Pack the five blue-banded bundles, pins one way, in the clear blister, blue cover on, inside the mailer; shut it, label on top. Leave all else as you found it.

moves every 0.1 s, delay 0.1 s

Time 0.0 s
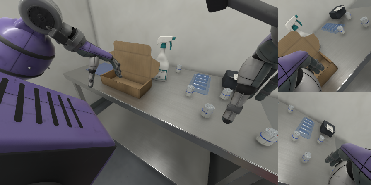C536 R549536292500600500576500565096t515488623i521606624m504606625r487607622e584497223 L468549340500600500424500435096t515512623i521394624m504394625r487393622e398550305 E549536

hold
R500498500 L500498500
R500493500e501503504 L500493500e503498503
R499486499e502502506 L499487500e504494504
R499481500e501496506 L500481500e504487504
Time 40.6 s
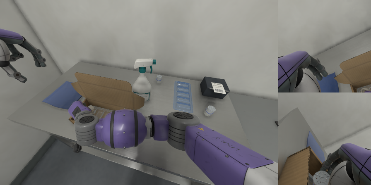C547 R433613322495581558417464542029t516524624i524569625m507568625r490543555e532581285 L419546317500600500500500400059t515491624i523417625m506416625r490460566e374519235 E500547

R499506500
hold
Rt505520495
hold
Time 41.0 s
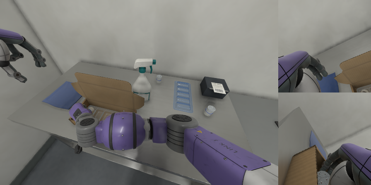C547 R433614322494581559417464542029t514525624i524569625m507568625r490543555e532582285 L419546317500600500500500400059t515491624i523417625m506416625r490460566e374519235 E500547

Rt504515496i499491498m499491497
Rt501505499i499497499m500497499
R501501500t499500500i500501500m500501500
Rt500499500i500501500m500502500
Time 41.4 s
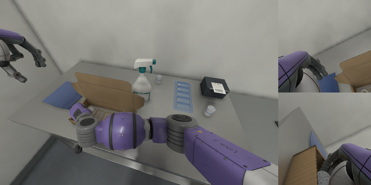C547 R433614322494581559417464542030t514524624i524570625m506569625r490543555e532582285 L419546317500600500500500400059t515491624i523417625m506416625r490460566e374519235 E500547

Rt500498500i500501500m500502500
R501501501t501497500i500502500m500502500
Rt501493500i500505500m500506500r500499502
Rt501492501i500505500m500505500r500499505
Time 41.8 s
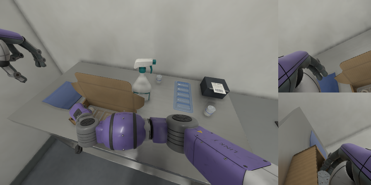C547 R433614322494581558417464542034t514523624i524573625m506572625r490543555e532582285 L419546317500600500500500400059t515491624i523417625m506416625r490460566e374519235 E500547

Rt502491501i500503500r500498508
Rt503491501r500498506
Ri499501500r500499505
R501502500t504492501r500500503
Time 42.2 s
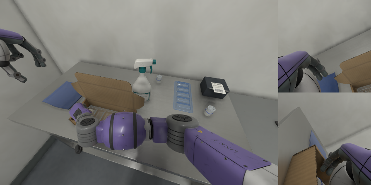C547 R433614322494581559417464542042t513519624i524576625m506576625r490540563e532582285 L419546317500600500500500400059t515491624i523417625m506416625r490460566e374519235 E500547

Ri500502500e500498502
Rt504493501i500501500
R501501500t505493501
R503492499i500499500
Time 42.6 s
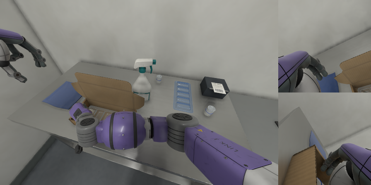C547 R433614322494581559417464542045t513517624i523577625m506576625r490540566e532581286 L419546317500600500500500400059t515491624i523417625m506416625r490460566e374519235 E500547

R505481499
R507465499500501500500t499502500
R510456499499501500500t498505499e506483514
R515451501498501501500t498506499e511473521
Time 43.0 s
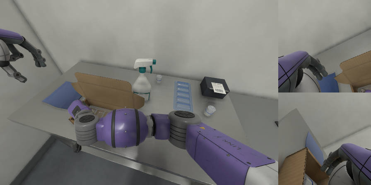C547 R436604322495581558417464543049t517513625i524576625m506576625r490540566e535577289 L419546317500600500500500400059t515491624i523417625m506416625r490460566e374519235 E500547

R519449502497501501500e514466523
R521447502496501501500t499501500e515468520
R521448502496501502500e514473515
R522448502496502502500
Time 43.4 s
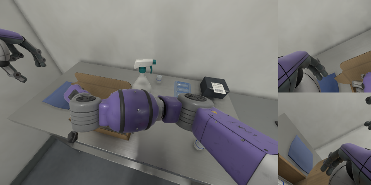C547 R444582322494583555418464545044t515517624i524576625m506576625r490540566e541564297 L419546317500600500500500400059t515491624i523417625m506416625r490460566e374519235 E500547

R522446502496502502500
R521448502496501501500
R522448503496501501500e510472510
R526450503496502502500e514471509
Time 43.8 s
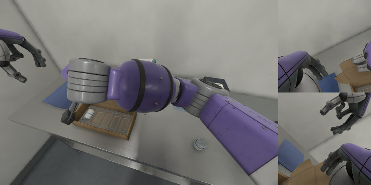C547 R453560323492586550420465548044t515517624i524576625m506576625r490540566e545554302 L419546317500600500500500400059t515491624i523417625m506416625r490460566e374519235 E500547

R531453503495502503500e517476506
R539462504493503503500e527483503
R547473505492503504500e538487499
R553486506491503504500e546497494
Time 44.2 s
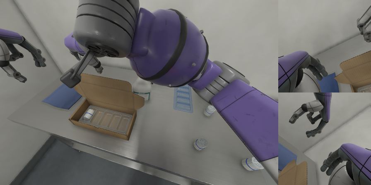C547 R467543324490590543423465554044t515517624i524576625m506576625r490540566e557546303 L419546317500600500500500400059t515491624i523417625m506416625r490460566e374519235 E500547

R557494506490503505500e549506489
R556499506490503505500
R556500506490504504500
R556500506490504504500
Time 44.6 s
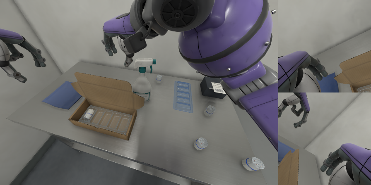C547 R491540326484594531428468561044t515517624i524576625m506576625r490540566e577549297 L419546317500600500500500400059t515491624i523417625m506416625r490460566e374519235 E500547

R556501506490503504500
R557501507490503505500
R557501507490504505500
R557500506489504504500
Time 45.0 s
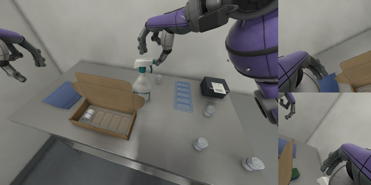C547 R514540328479596519433472569044t515517624i524576625m506576625r490540566e595552285 L419546317500600500500500400059t515491624i523417625m506416625r490460566e374519235 E500547

R557500506490503504500
R557500506490503505500
R556500506490503505500
R557500506490504504500
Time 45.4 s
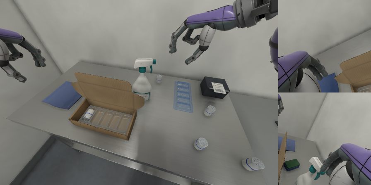C547 R538540329472596506439478576044t515517624i524576625m506576625r490540566e606552274 L419546317500600500500500400059t515491624i523417625m506416625r490460566e374519235 E500547

R557501506490504504500e519491477
R556501505490503504500e517489479
R557502505490503504500
R555511506491503504500
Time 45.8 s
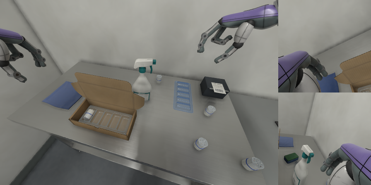C547 R562540331466594493443485581044t515517624i524576625m506576625r490540566e613549265 L419546317500600500500500400059t515491624i523417625m506416625r490460566e374519235 E500547

R551520506491503504500
R543533504492503503500
R534542503494502502500
R526549503496502501500
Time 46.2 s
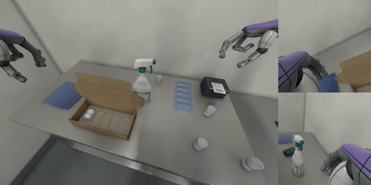C547 R581551333460590484447492585044t515517624i524576625m506576625r490540566e616551260 L419546317500600500500500400059t515491624i523417625m506416625r490460566e374519235 E500547

R523551502496502501500
R522553502496501501500
R522553502496501502500
R521552502497501501500
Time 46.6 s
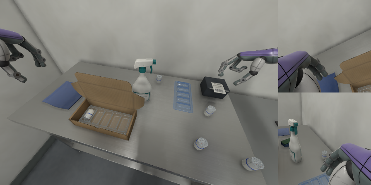C547 R591572334457588479449495586044t515517624i524576625m506576625r490540566e615557256 L419546317500600500500500400059t515491624i523417625m506416625r490460566e374519235 E500547

R521552502497501501500
R519549502497501501500
R517544502497501501500
R514535501497501500500
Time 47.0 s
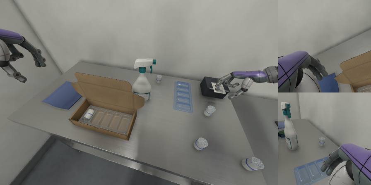C547 R600593334454586476451498587044t515517624i524576625m506576625r490540566e612563258 L419546317500600500500500400059t515491624i523417625m506416625r490460566e374519235 E500547

R510525501498501500500
R506513501
hold
hold
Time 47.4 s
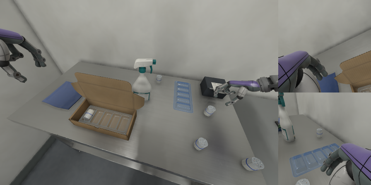C547 R603602335453585474452500587044t515517624i524576625m506576625r490540566e610564261 L419546317500600500500500400059t515491624i523417625m506416625r490460566e374519235 E500547

hold
hold
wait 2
R500499499
hold
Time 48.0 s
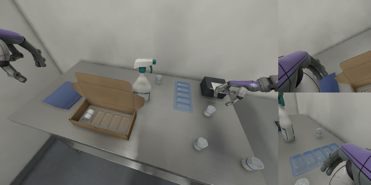C547 R603602335454585474452500587044t515517624i524576625m506576625r490540566e610564260 L419546317500600500500500400059t515491624i523417625m506416625r490460566e374519235 E500547

hold
hold
R493508496t500495500i500505500m500505500
R485515492
R481519489t500496500
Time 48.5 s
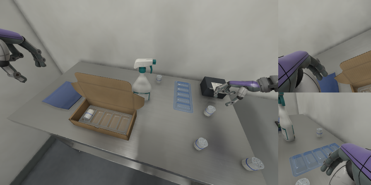C547 R602604333454585474452500587049t515515624i524579625m506579626r490540566e611566257 L419546317500600500500500400059t515491624i523417625m506416625r490460566e374519235 E500547

R481520488
R482518489
R487513493
R493507496
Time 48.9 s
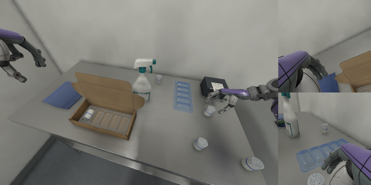C547 R594611329454585474452500587054t515512624i524581625m506581626r490540566e611570250 L419546317500600500500500400059t515491624i523417625m506416625r490460566e374519235 E500547

R497503498
hold
hold
Rt500504500i500497500m500497500
Rt500506500i500495500m500495500
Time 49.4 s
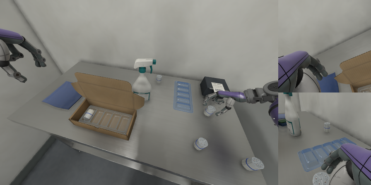C547 R593613328454585474452500588053t515513624i524581625m506581626r490540566e611571250 L419546317500600500500500400059t515491624i523417625m506416625r490460566e374519235 E500547

Rt500506500i500495500m500495500
Rt500505500i500495500m500495500
Rt500504500i500495500m500495500
Rt500504500i500495500m500495500
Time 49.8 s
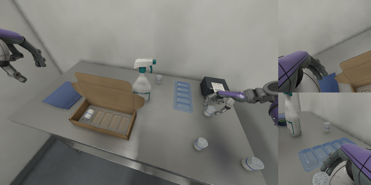C547 R593613328454585474452500588039t515520624i524574625m506574626r490540566e611571250 L419546317500600500500500400059t515491624i523417625m506416625r490460566e374519235 E500547

Rt500504500i500495500m500495500
Rt500504500i500495500m500495500
Rt500499500i500499500m500495500
Rt500501500i500499500m500499500
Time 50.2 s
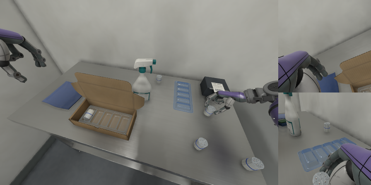C547 R593613328454585474452500588034t515520625i524570626m506568626r490540566e611571250 L419546317500600500500500400059t515491624i523417625m506416625r490460566e374519235 E500547

Rt501510498i499495499m500497498r500500499
Rt501520496i499491498m500494497r500500497
R500499500t502524494i499489497m500490496
R500492500t502522494r500500497
R500483500i498487497m499489497r500500497
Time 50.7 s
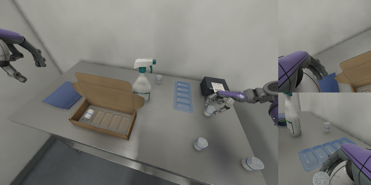C547 R593612328454585474452500588030t515524624i524570626m507568625r490541563e611570250 L419546317500600500500500400059t515491624i523417625m506416625r490460566e374519235 E500547

R498473500
R494466499501498499500t502518495i498489497m499491497r500500497
R482461498503495496500t502515497i499490498m500494498
R469462495506492494500t502517496m500493498r500501497
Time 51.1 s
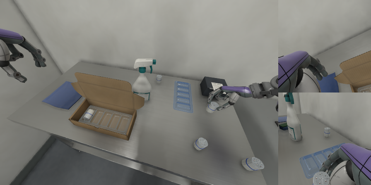C547 R591600328456586475450500587030t515523624i524569626m506567625r490541559e614566248 L419546317500600500500500400059t515491624i523417625m506416625r490460566e374519235 E500547

R459469492507490492500t503520495i499488497m500492497
R454476490508488491500t503522494m500491497r500501498
R451486489509487490500r500501499
R451494488509487490500i498487496r500501499
